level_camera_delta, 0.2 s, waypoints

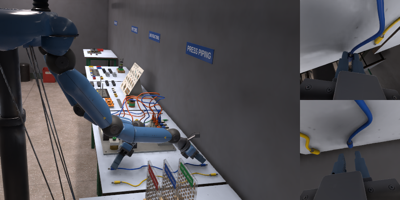R 317 711 1338, 75 63 20, -27 0 96, 24. L -128 724 1235, -44 72 -54, 21 -50 -84, 12. Base. Camera 1559, 2 29 96, 100 -7 0

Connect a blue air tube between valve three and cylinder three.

R512526507501503501500 L500500500500500500488 B500500500
